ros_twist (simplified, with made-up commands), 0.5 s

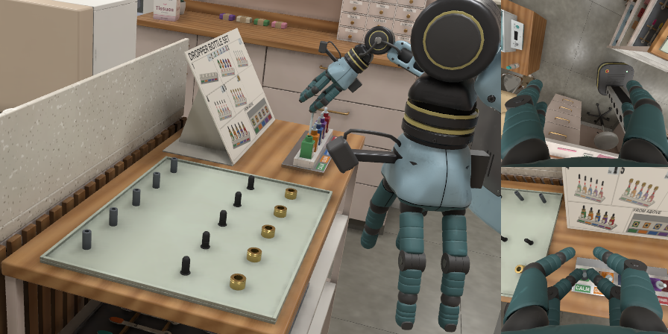R 280 -595 1036, 63 -13 -76, -21 -98 0, 23, tips 19 -20 131, 19 20 131, -19 10 132, -19 -10 132. L 357 403 1162, 0 0 -100, 0 -100 0, 112, tips 19 66 131, 19 -66 131, -19 -66 131, -19 66 131. Base. Camera 564 903 1459, -10 -92 -38, -99 6 10

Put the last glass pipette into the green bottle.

right_twist: {linear: {x: -0.001, y: 0.001, z: -0.105}, angular: {x: 0.00, y: 0.00, z: 0.00}}
right_gripper: {position: 0.023}
right_thumb: {thumb_x: 0.000, thumb_y: 0.000, thumb_z: 0.000}
right_index: {index_x: 0.000, index_y: 0.000, index_z: 0.000}
right_middle: {middle_x: 0.000, middle_y: 0.000, middle_z: 0.000}
right_ring: {ring_x: 0.000, ring_y: 0.000, ring_z: 0.000}
left_twist: {linear: {x: 0.000, y: 0.000, z: 0.000}, angular: {x: 0.00, y: 0.00, z: 0.00}}
left_gripper: {position: 0.112}
left_thumb: {thumb_x: 0.000, thumb_y: 0.000, thumb_z: 0.000}
left_index: {index_x: 0.000, index_y: 0.000, index_z: 0.000}
left_middle: {middle_x: 0.000, middle_y: 0.000, middle_z: 0.000}
left_ring: {ring_x: 0.000, ring_y: 0.000, ring_z: 0.000}
cmd_vel: {linear: {x: 0.000, y: 0.000}, angular: {z: 0.000}}
